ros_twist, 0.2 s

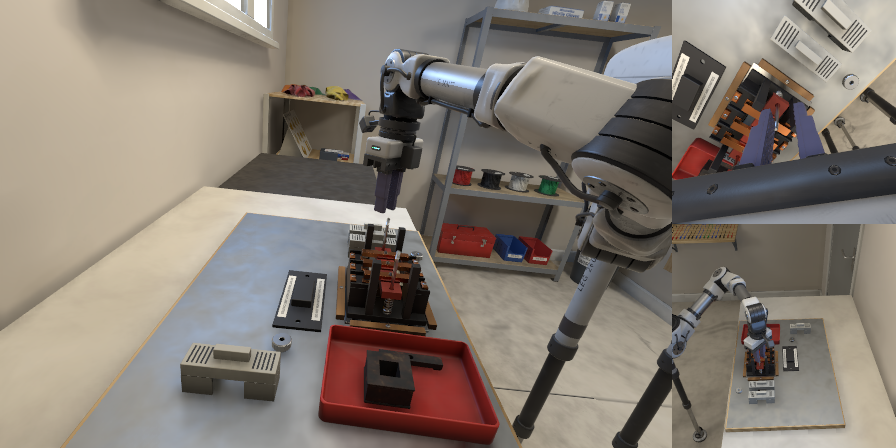R 620 -72 166, 0 0 -100, -65 -76 0, 22. Base. Camera 706 539 364, 0 -93 -38, -99 -5 10

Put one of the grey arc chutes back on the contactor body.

twist: {linear: {x: 0.013, y: -0.181, z: -0.059}, angular: {x: -0.01, y: 0.00, z: 1.74}}
gripper: {position: 0.022}
cmd_vel: {linear: {x: 0.000, y: 0.000}, angular: {z: 0.00}}
